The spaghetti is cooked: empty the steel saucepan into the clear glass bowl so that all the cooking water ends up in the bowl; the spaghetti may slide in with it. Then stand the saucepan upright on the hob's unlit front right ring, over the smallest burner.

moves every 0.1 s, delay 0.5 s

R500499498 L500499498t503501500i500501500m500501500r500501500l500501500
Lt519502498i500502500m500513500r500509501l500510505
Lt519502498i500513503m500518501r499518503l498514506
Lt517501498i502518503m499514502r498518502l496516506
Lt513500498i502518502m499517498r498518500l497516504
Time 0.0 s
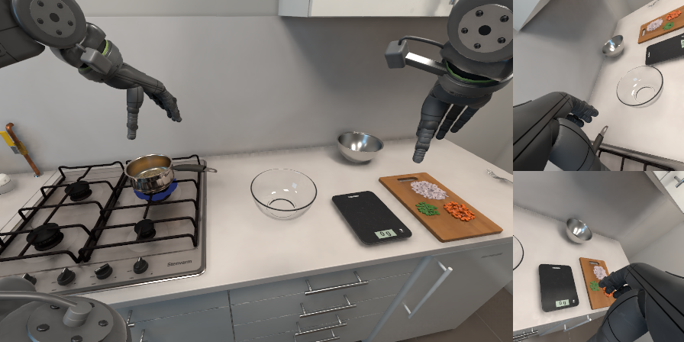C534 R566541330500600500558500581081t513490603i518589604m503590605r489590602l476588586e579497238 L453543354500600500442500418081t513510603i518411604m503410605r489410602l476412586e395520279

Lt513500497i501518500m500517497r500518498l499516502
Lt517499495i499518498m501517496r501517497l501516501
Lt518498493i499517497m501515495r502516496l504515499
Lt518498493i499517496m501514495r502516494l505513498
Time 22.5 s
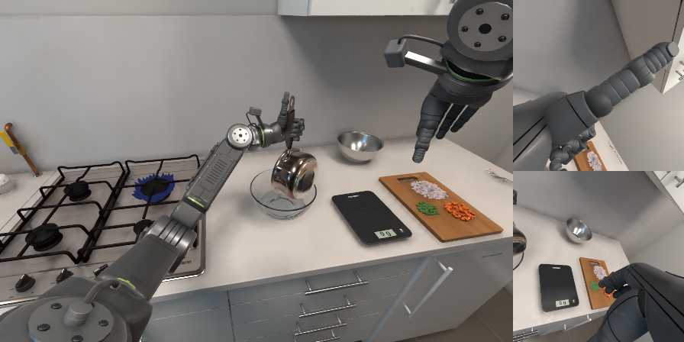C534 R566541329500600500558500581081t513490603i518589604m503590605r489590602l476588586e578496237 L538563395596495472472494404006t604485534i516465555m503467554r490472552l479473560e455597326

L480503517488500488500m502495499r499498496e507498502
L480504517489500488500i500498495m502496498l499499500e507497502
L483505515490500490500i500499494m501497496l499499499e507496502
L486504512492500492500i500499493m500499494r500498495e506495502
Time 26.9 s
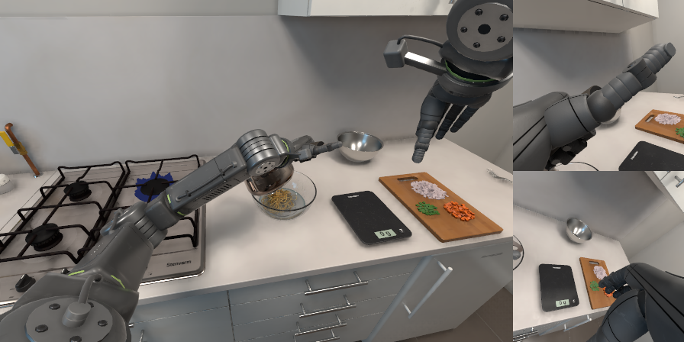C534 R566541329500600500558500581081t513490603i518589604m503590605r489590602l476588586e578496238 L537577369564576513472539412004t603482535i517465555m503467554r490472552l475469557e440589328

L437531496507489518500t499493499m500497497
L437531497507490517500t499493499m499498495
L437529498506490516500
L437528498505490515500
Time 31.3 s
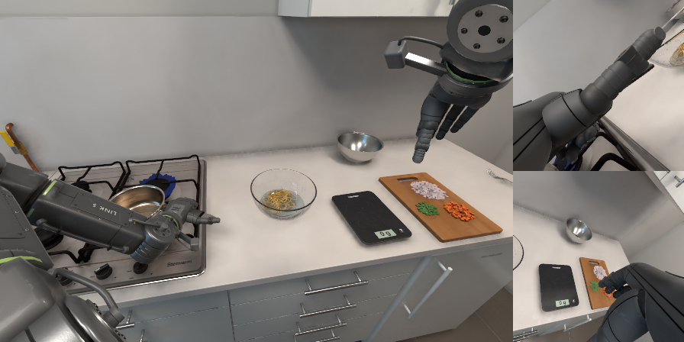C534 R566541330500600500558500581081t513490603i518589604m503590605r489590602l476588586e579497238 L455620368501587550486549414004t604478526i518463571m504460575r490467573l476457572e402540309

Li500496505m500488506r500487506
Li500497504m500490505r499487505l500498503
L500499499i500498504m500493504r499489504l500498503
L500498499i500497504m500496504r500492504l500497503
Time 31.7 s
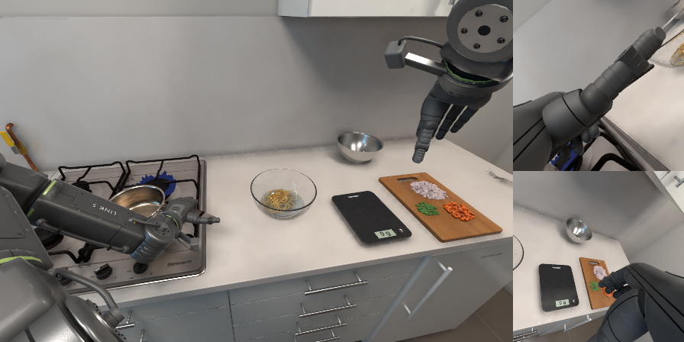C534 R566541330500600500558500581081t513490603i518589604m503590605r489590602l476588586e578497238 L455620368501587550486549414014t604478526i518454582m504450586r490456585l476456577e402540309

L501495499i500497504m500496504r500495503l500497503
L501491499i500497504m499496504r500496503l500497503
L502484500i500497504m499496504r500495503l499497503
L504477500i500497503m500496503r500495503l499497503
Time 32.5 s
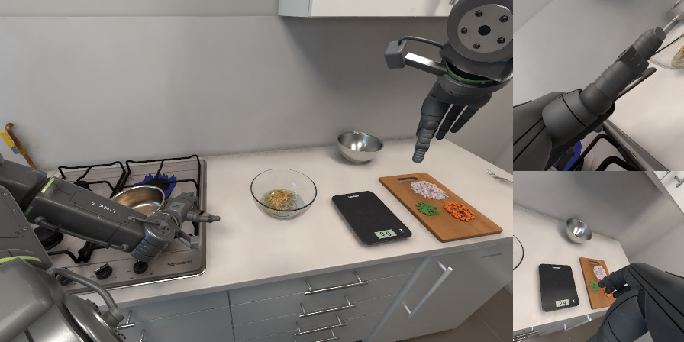C534 R566541330500600500558500581081t513490603i518589604m503590605r489590602l476588586e579497238 L455618369501587550486549414028t604478526i518444594m504431599r490433597l476449585e402539308

L532465494500510500500i500496503r500496501e508480496
L537469492500512500500i500496503l499496501
L536473492500513500500i500496502l499496501
L533478492500512500500i500495502l499496501
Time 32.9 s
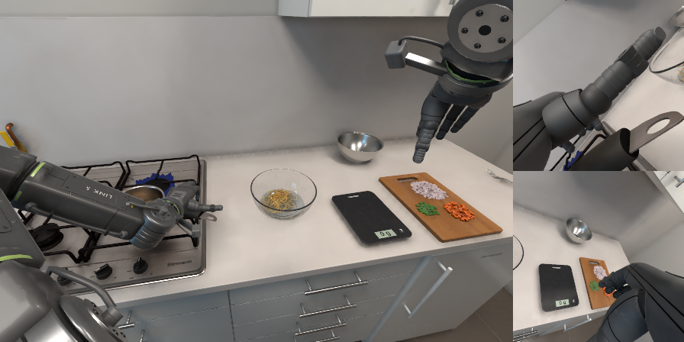C534 R566541330500600500558500581081t513490603i518589604m503590605r489590602l476588586e579497238 L459608369502587550485550415033t604478526i518440598m503425603r490426600l475445589e402532306

L525483494501509500500i500495502l500496501
L518488495501506499500i500495502l500496501
L511492496500504499500i500495501l500496501
Li500494501l499496500
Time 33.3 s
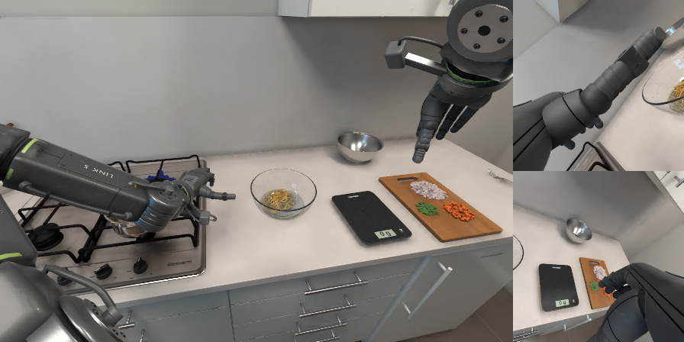C534 R566541330500600500558500581081t513490603i518589604m503590605r489590602l476588586e578497238 L470596367508587549474549417038t604478526i518434602m503422605r490422602l475440591e405524304

Li500494501l499495500
Ll499494499
Ll499495499
Ll499494499
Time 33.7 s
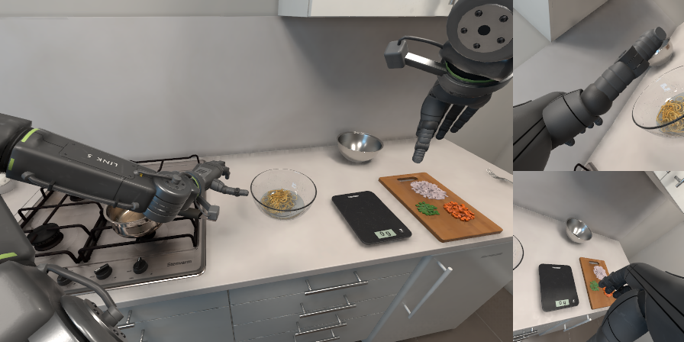C534 R566541330500600500558500581081t513490603i518589604m503590605r489590602l476588586e578497238 L479591366513587548466549420041t604478526i518428605m503422605r490421602l474434592e406522304

hold
hold
Ll500498499
hold
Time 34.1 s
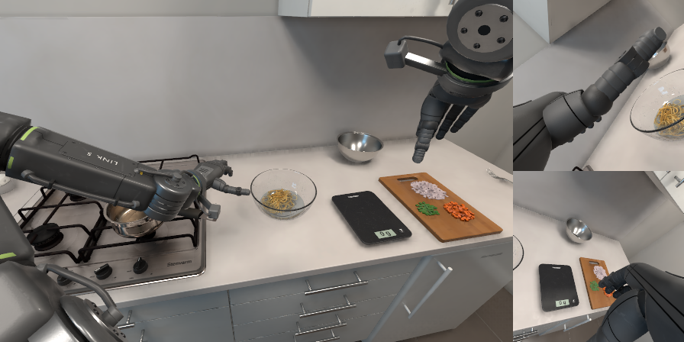C534 R566541330500600500558500581081t513490603i518589604m503590605r489590602l476588586e578497238 L480590365514587548465549420045t604478526i518421606m503422605r490421602l473427592e406522304

hold
hold
Ll500501501
hold
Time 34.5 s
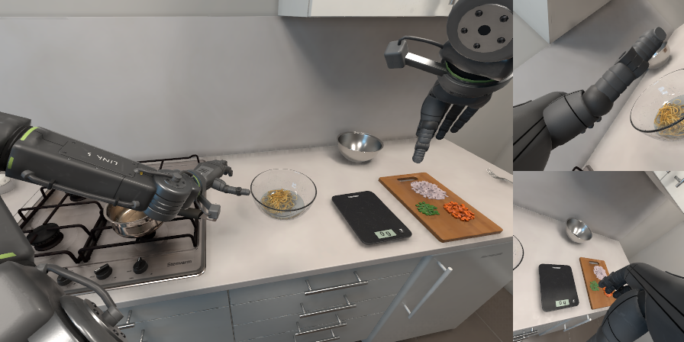C534 R566541330500600500558500581081t513490603i518589604m503590605r489590602l476588586e578497238 L480590365514587548465549420045t604478526i518421606m503422605r490421602l473423591e406522304

Ll500500501
hold
hold
hold
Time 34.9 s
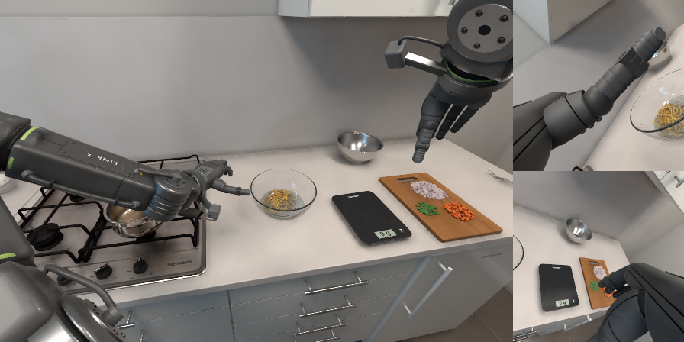C534 R566541330500600500558500581081t513490603i518589604m503590605r489590602l476588586e578497238 L480590365514587548465549420045t604478526i518421606m503422605r490421602l473421590e406522304

hold
hold
hold
hold
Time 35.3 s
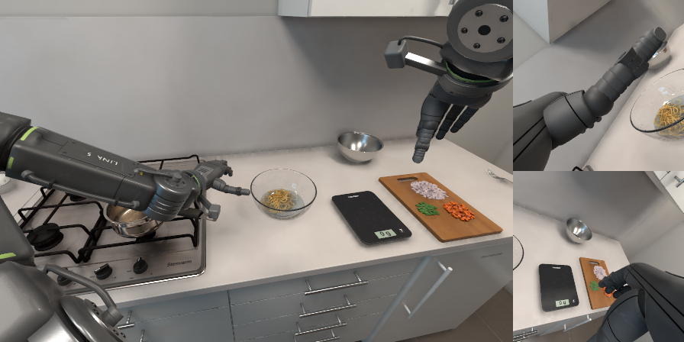C534 R566541330500600500558500581081t513490603i518589604m503590605r489590602l476588586e578497238 L480590365514587548465549420045t604478526i518421606m503422605r490421602l473423591e406522304

done
